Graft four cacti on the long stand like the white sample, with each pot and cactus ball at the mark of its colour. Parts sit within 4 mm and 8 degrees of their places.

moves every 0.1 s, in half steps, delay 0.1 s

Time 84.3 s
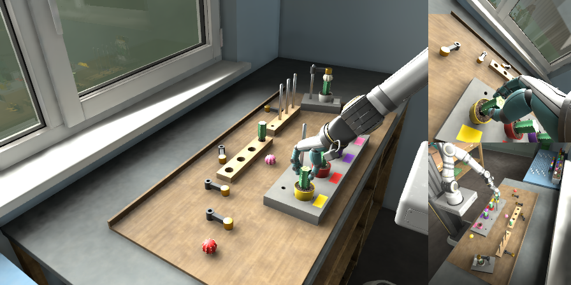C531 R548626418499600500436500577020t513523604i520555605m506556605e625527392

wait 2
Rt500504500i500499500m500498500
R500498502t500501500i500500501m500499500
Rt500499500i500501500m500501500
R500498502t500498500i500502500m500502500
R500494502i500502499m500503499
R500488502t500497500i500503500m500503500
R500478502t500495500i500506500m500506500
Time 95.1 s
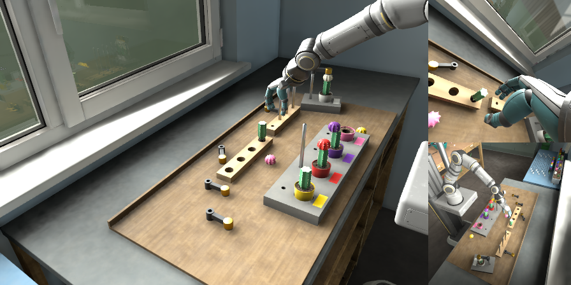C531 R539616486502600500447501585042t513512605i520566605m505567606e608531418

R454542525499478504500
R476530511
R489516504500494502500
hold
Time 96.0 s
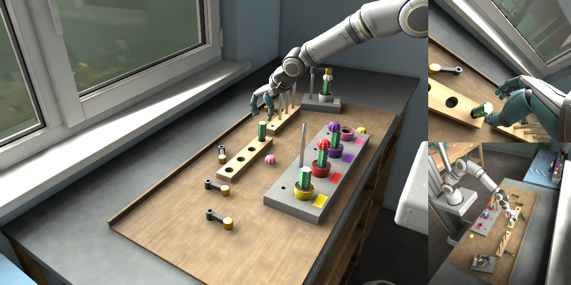C531 R531623491500600500436500577041t513512605i520566605m505566606e603538429

R500548502t500502500i500499500m500499500
R500542500t500507499i500497500m500497499
R500530500t500504500i500495500m500495500
R502518500t500505500
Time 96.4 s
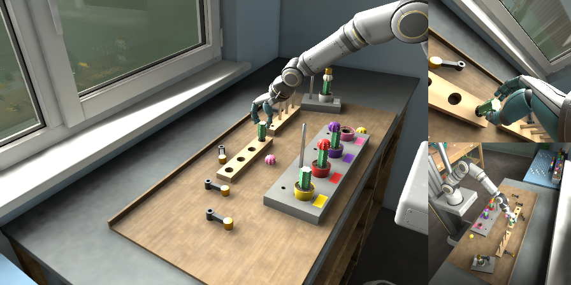C531 R531631491500600500436500577032t513517605i520562605m505562605e600541430

Rt500504500i500495500m500495500
Rt500504500i500495500m500495500
Rt499500500i500498500m500499500
Rt500504499m500498499
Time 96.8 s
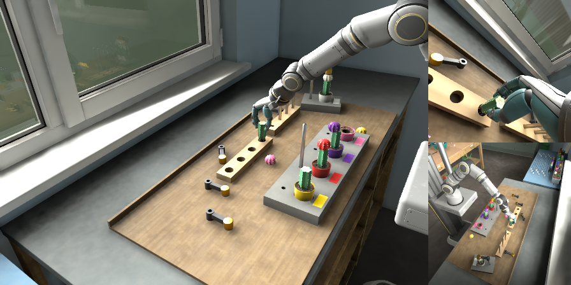C531 R531633491500600500436500577021t513522605i520556606m505556606e599542430

R500500502t501509498i499498499m500497498
Rt501512497i499496499m500495498
R500498502
R500486500i499494498m500494498
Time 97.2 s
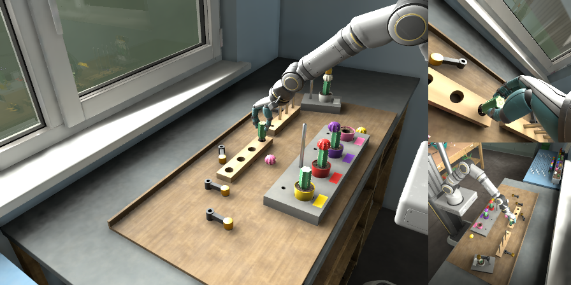C531 R531633491500600500436500577020t513523604i520556605m505556605e599542430

R500472500
R506446501500494500500
R516428501500488500500
R546424497500478500500
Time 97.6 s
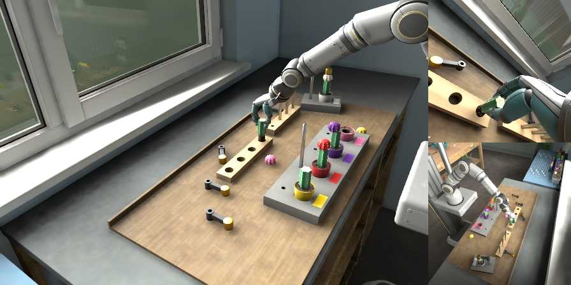C531 R531630491500600500436500577019t513523604i520555605m506555605e600540430

R578430495500470500500
R606446491500462500500
R620460490500458500500
R626472489500458500500
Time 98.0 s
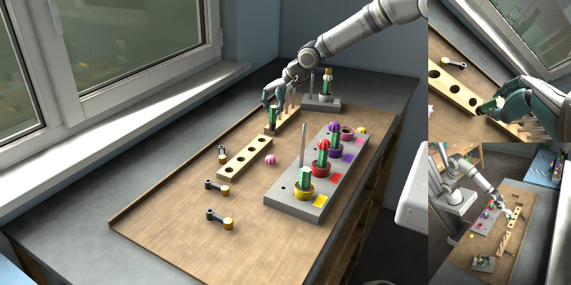C531 R542618490500600500425500566019t513523604i520555605m506555605e615530433

R628480489500458500500
R628486489500458498500
R628490489500458498500
R628496487498458500500
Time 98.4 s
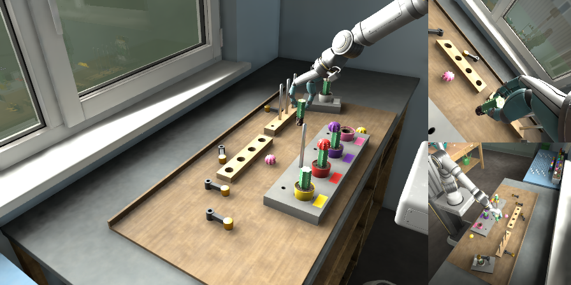C531 R563614488500600500411500546019t513523604i520555605m506555605e635524433

R626500487498458500500
R618504489498460502500
R606508489498464500500
R584514491498472500500
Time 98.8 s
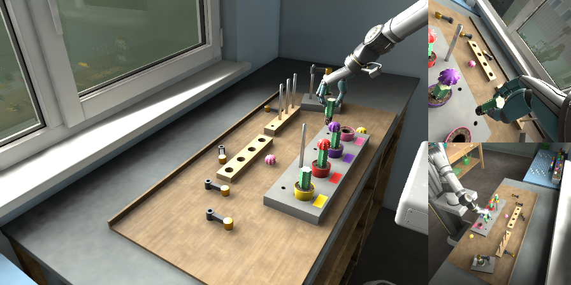C531 R584614486500600500403500524019t513523604i520555605m506555605e641522427

R558518495498478500500
R532516498
hold
hold
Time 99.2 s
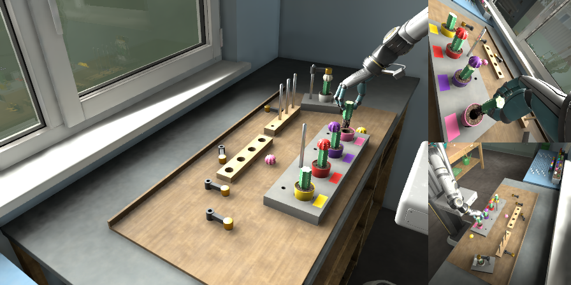C531 R596616485500600500400500510019t513523604i520555605m506555605e643522427

hold
hold
R500508500
R500516500
R500528500
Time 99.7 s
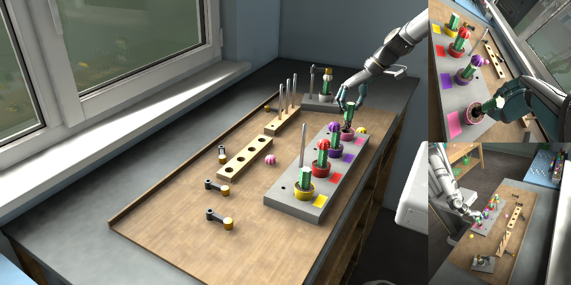C531 R596617485500600500400500509019t513523604i520555605m506555605e643522428

R500534500
R500538500t500511497i500496499
R500536500
R500528500
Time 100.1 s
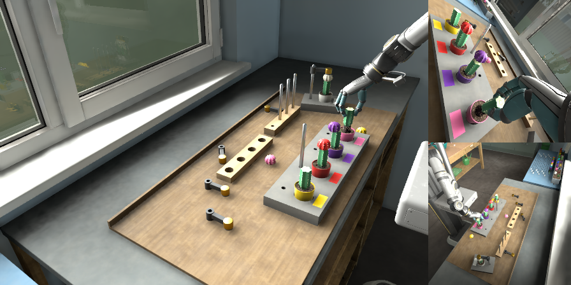C531 R596622485500600499400500509019t513523604i520555605m506555605e644523432

R500520502
hold
hold
hold
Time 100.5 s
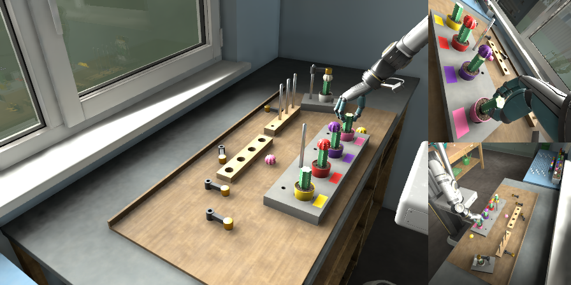C531 R596626485500600499400500509019t513524604i520555605m506555605e645524435

hold
Rt500505499i500498500m500497499
Rt500499500i500499500m500499500
R500498500i500501500m500501500
R500496500t500499500i500502500m500502500
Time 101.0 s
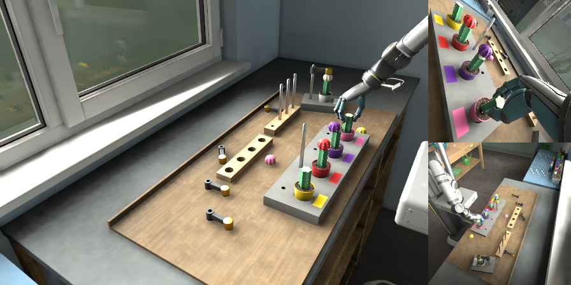C531 R596626485500600499400500509020t513523604i521555605m506556605e645524435

R500494500t500499500i500503500m500503500
R498488502t500498500i500503500m500503500
R498480502t500494500i500506500m500506500
R499472504t500498500i499502500m500501500
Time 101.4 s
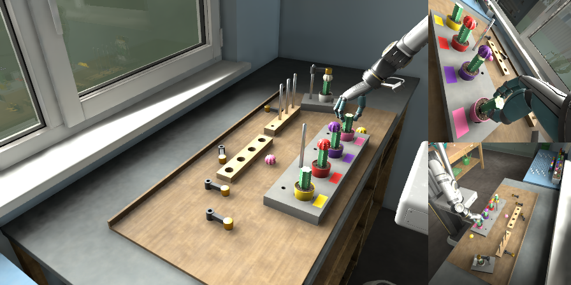C531 R597626485500600499400500509025t513521605i521558605m506559605e645524434

R499470525t500494500i499506500m500506500
R502474549t500491500i500508500m500508500
R515494575i500508500
R534516587
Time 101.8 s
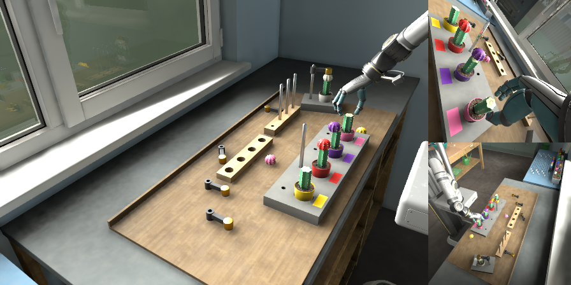C531 R596621488500600500400500509037t512515605i520565605m506565605e644524433

R560540576502500500500
R578554556
R583562526
R575562507
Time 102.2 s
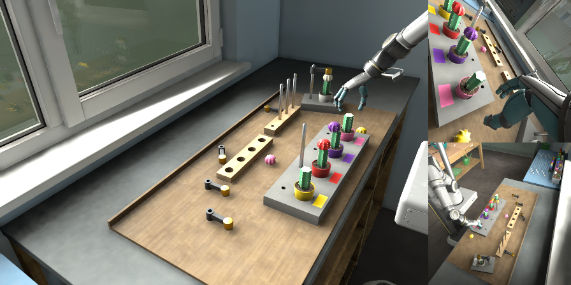C531 R604626501500600500400500509047t512509605i520569605m506569605e649529444

R553556498
R532546496
R513530495
hold
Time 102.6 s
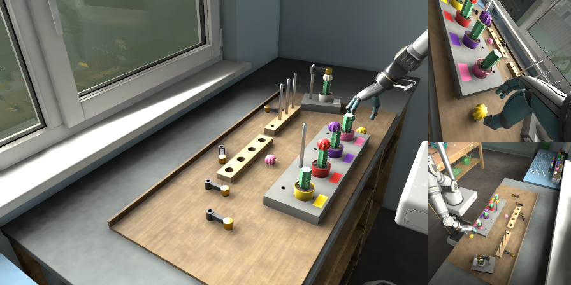C531 R615635501500600500400500509047t512509605i520569605m506569605e653532449

hold
hold
hold
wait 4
R498514500t500506500i500495500m500495500
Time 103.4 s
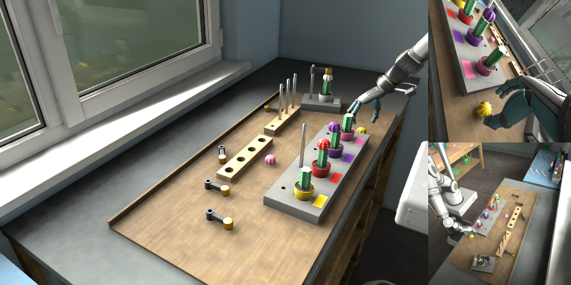C531 R615637501500600500400500509047t512509605i520569605m506569605e654533450

R498530500
R498544500t500506500i500495500m500495500
R498548500500500498500t500507500i500493500m500493500
R498540500t500509500i500495500
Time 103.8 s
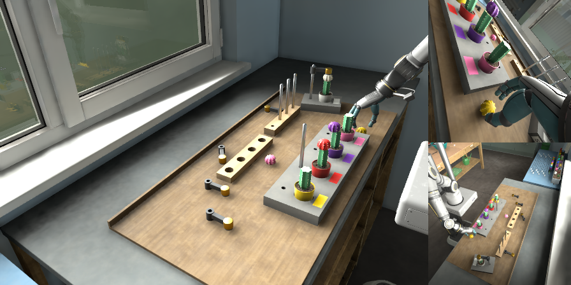C531 R615642501500600500400500509037t513515605i520564605m506564605e655535452

R498530500t500504500i500495500m500494500
R500516500t500504500i500495500m500495500
R500510500t500502499i500499499m500498499
Rt501507498i499498499m499497498
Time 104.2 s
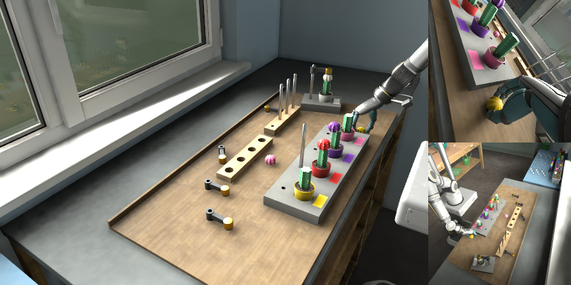C531 R615647501501600500400501509027t512519605i520559606m506559606e656538456

Rt501512497i499497499m499496498
Rm500495499
hold
hold
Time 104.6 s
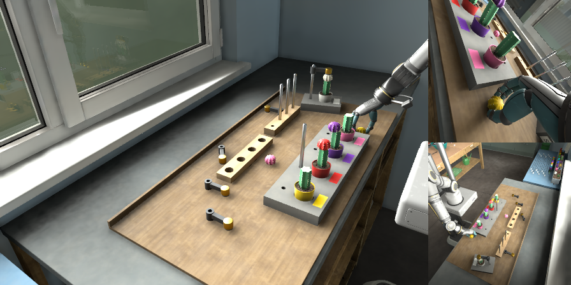C531 R615647501501600500400501509026t513520604i520559605m505559605e656538456

R498498500i500496499
R498486500
R498470500498496500500
R493444497498490500500t500506499i500498500m499496499
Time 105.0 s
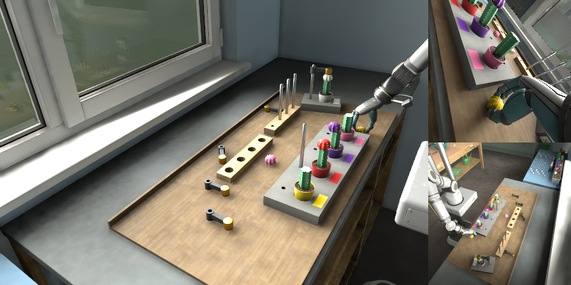C531 R615646501501600500400501509026t513520604i520559605m506559605e656538456

R489420494500484500500
R475398485500478500500
R458388476500474500500t500507499
R442388463500470500500t500508498i499497499m500495498
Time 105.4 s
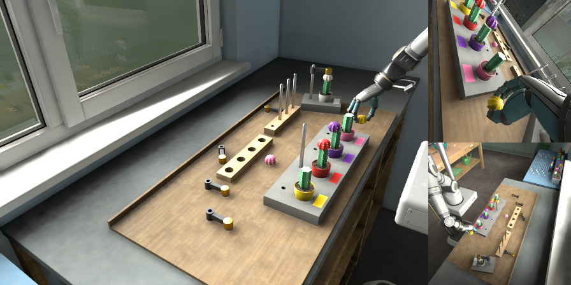C531 R613633500500600500400500499026t513520604i520559605m505560606e653532450

R431394453500470500500t500509498i499496499
R421406440498470500500t500510498m500494498
R415418433498470500500
R411430424498470500500
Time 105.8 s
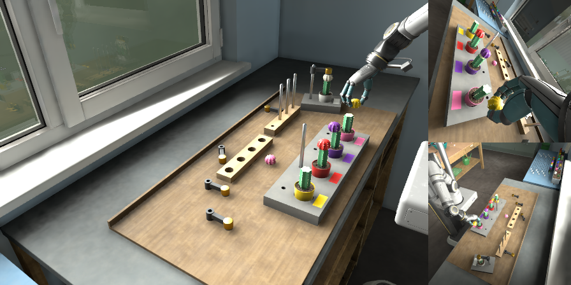C531 R601615491501600500402501482026t513520604i520559605m505559605e646526438

R410438418498470500500
R409446412498470500500
R410454408500470500500
R411460403500470500500
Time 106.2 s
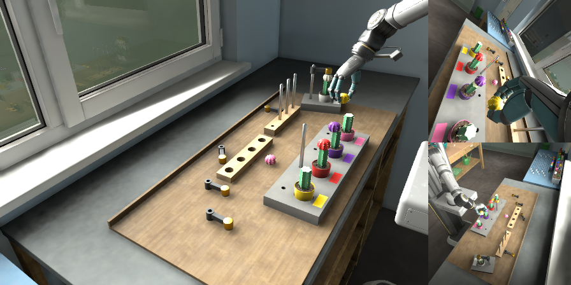C531 R586605477501600500406501465026t512520604i520559605m505559605e642522429

R413466401500470502500
R414472397498470502500
R418480394498470500500
R421486389498470500500
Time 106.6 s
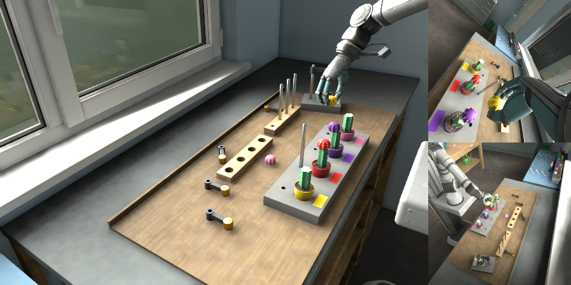C531 R572599460501600500414501450026t512520604i520559605m505559605e639521421

R424492387498470500500
R428498386498470500500
R432508385498470500500
R438520384500472502500
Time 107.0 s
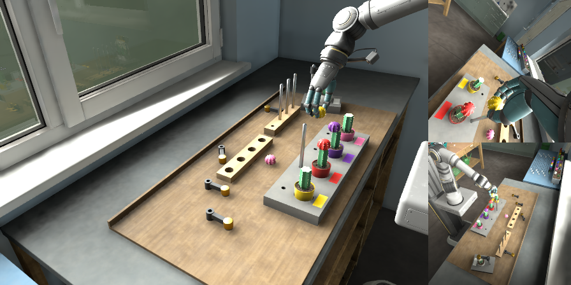C531 R559598441501600500424501435026t512520604i520559605m505559605e637521420

R445536387500472502500
R456552401500472502500
R468566421498474500500
R480566449498480500500
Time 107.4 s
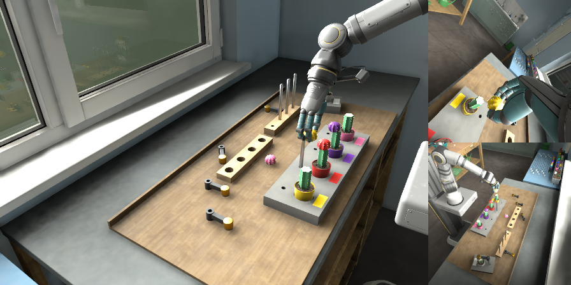C531 R550605423501600501436501424026t512520604i520559605m505559605e633523425

R491556473498486500500
R496536491
hold
R500504500
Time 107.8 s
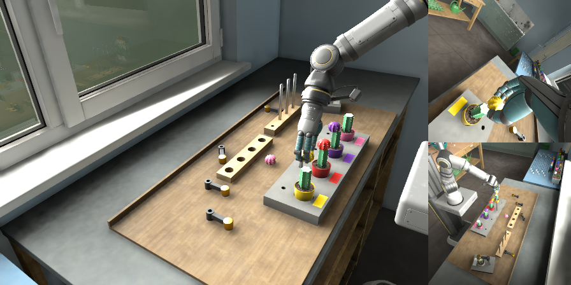C531 R549613417501600500442500419026t512520604i520559605m505559605e628526433

hold
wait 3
R503500504
hold
hold
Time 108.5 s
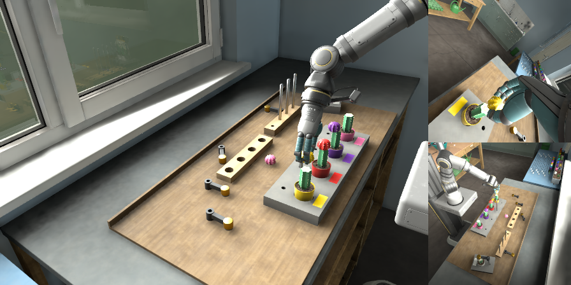C531 R549614417501600500442500419026t512520604i520559605m505559605e627526433

R500498502
hold
Rt499510497
hold
R500502502
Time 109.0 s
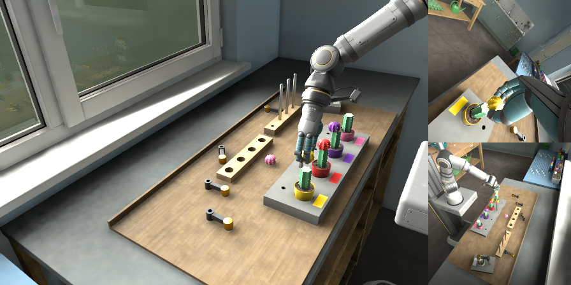C531 R549614418501600500442500419026t512521604i520559605m505559605e627526433

R502506502
R502514502
R502518502
R500522502
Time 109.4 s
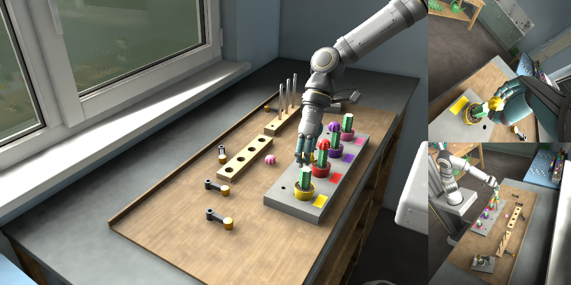C531 R549615418501600500442500419025t511521604i520559605m505559605e627526433

R500522502
R500520502
R500516500
R500510500
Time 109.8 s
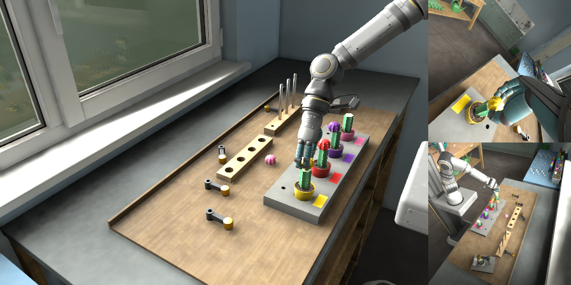C531 R549619418501600500442500419025t511521604i520559605m505559605e626527436

hold
Rt501509498
R500500502
hold
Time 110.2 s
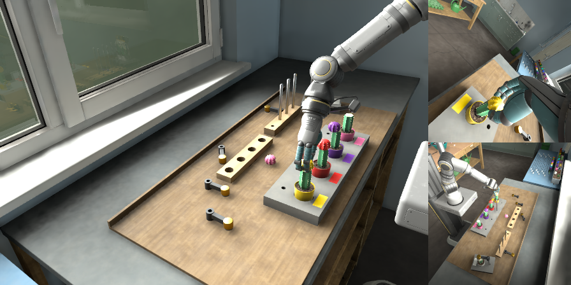C531 R549620418501600500442500419025t511521604i520559605m505559605e625528436

hold
R500498502t500505499i500498499m500497499
Rt499500500i500499500m500499500
Rt500499500i500501500m500501500
R500498502t500499500i500502500m500502500
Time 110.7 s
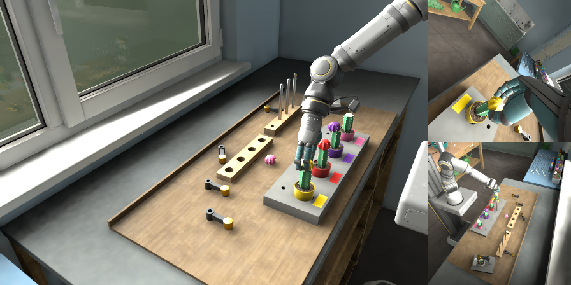C531 R549620418501600500442500419027t511520604i520559605m505560605e625528436

R500494502t500498500i500503500m500503500
R500490502t500498500i500503500m500503500
R500478500t501496500i500504500m500504500
R496468503m500502500
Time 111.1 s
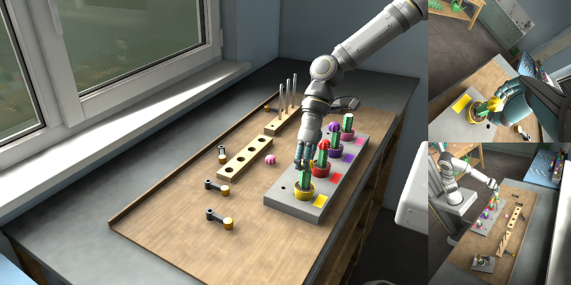C531 R549619418501600500442500419032t511517604i520561605m505563605e626527436

R479462518500502500500t501493501i500507501m500506500
R459464539500506500500
R440482565500510500500i500504500
R431504585500514500500
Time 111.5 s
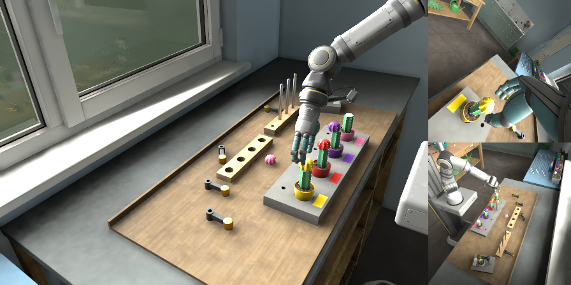C531 R546613420501600500441500419044t512511605i520568606m505568605e626527435

R434522601500516500500
R444534609500516502500
R460540614502516502500
R474548615502514502500
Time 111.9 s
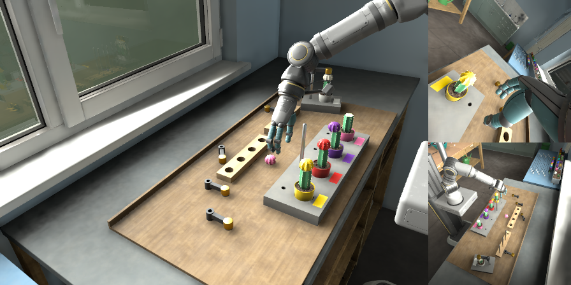C531 R535615435501600499435500424047t512510605i520569605m505570605e619534444

R490556614502514502500
R502562610500514502500
R513568595500514500500
R515570576500514500500
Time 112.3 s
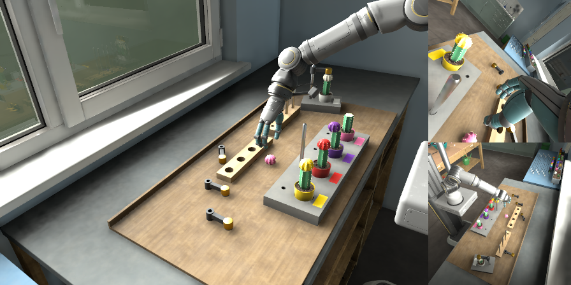C531 R532624454500600500429500430047t512510605i520569605m505570605e615542452

R514564550502512500500
R510552529
R507532513
R503516505
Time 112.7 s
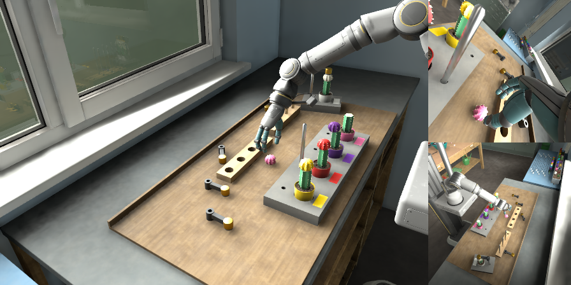C531 R534635464500600500424500435047t512510605i520569605m505570605e614549458

hold
hold
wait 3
R500500498
hold
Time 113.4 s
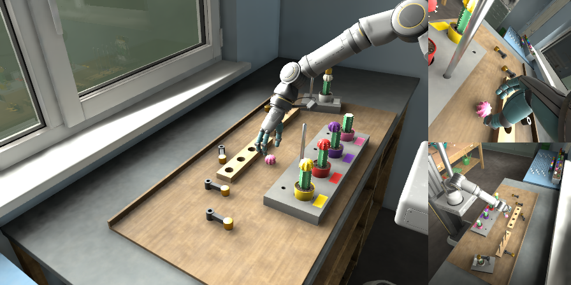C531 R534637465500600500424500435047t512510605i520569605m505570605e614550459

hold
hold
hold
R502514500500502500500t500504500i500495500m500495500
R504530499
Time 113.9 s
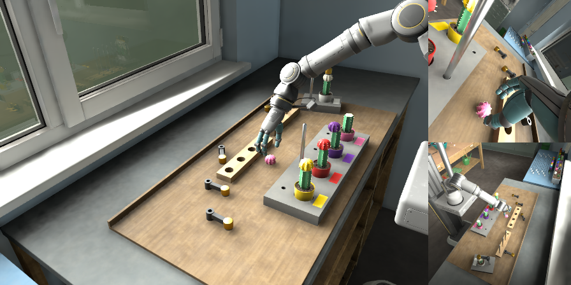C531 R534637465500600500424500435047t512510605i520569605m505570605e614550459

R504542499498502500500t500505500i500495500m500495500
R502546502t500506500i500493500m500493500
R500538502t500510500i500495500m500495500
R500528502t500505500i500495500m500495500
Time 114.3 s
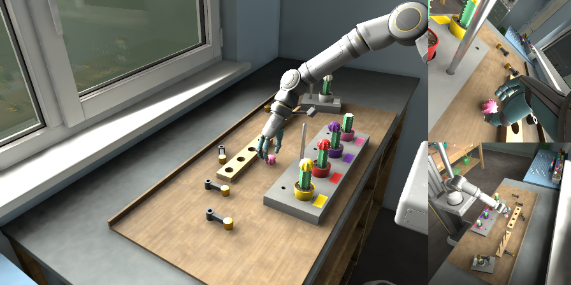C531 R535643464500600500423500436036t512515605i520563605m505563605e613552460

R500516500t500506499i500495500m500495500
Rt500503499i500499500m500499500
Rt501508498i499498499m500498499
Rt501512497i499497499m500497498
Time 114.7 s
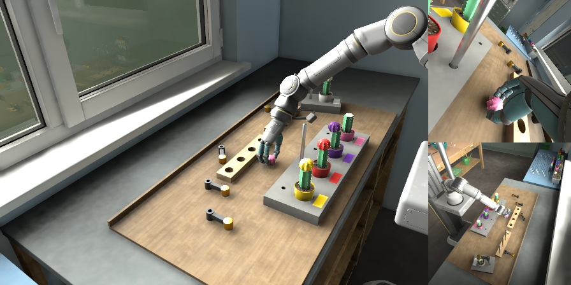C531 R535647465500600500423500436027t512519605i520559606m505559606e613555462

Rt502513497i499495499m500495498
Rt501508499i500496500m500496499
Ri500496499
R500498500
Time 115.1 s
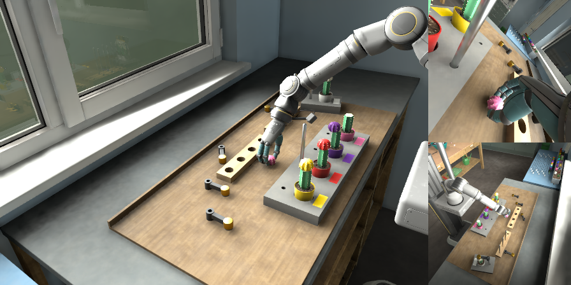C531 R535647465500600500423500436026t513521604i520560605m505560605e613555462

R500488500500502500500t501509498i499495499
R502472502500506500500t501508498i499496499
R511446504500514500500
R524424509500522500500
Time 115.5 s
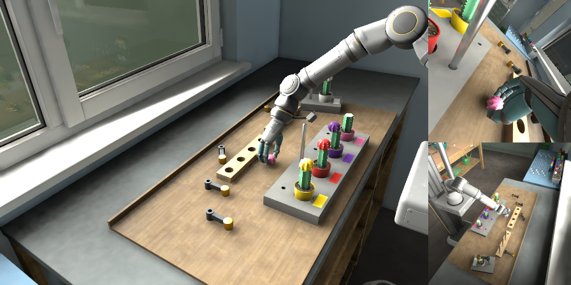C531 R535645464500600500422500437026t513521605i520560605m505559605e613554461

R548410515500528500500
R570406523500534500500t500509498
R591414529500536500500t500510498i500495500m500495499
R604424532500538500500t500511497i499494499m500495498
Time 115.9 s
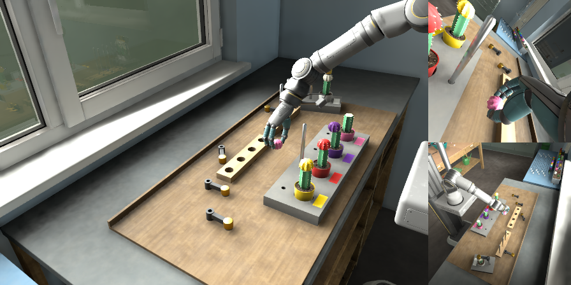C531 R541632467500600500414500449026t513521604i520560605m505559605e622542456

R613436535500538500500
R617446536500538498500
R620454537498538498500t501511498
R622460539498538498500
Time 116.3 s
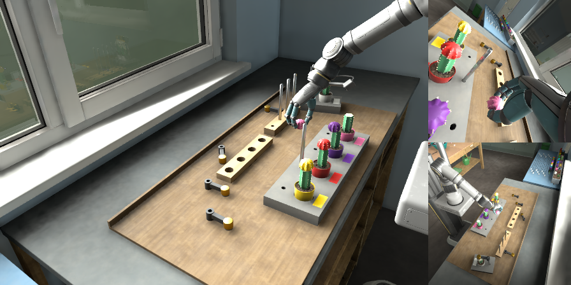C531 R559620472499600500405499469025t512521604i520559605m505559605e636529445

R622466539498538500500
R622470539500538500500
R618478538500534498500
R607486534500532498500
